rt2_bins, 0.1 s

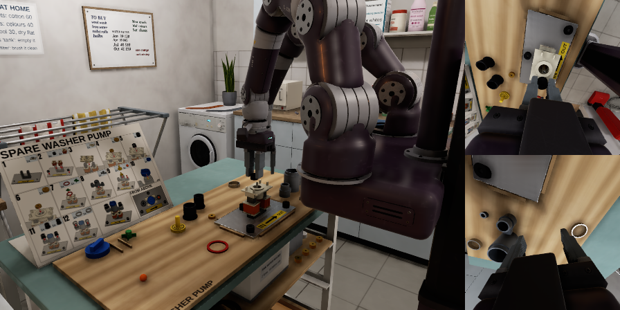R 465 -170 94, -1 0 -100, 86 51 -1, 72. L 363 10 156, -1 1 -100, -100 -6 0, 21. Base. Camera -159 744 482, 61 -74 -29, -77 -63 -1

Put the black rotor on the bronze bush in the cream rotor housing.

0 128 128 128 128 128 128 59 128 125 127 128 128 126 218 128 128 128
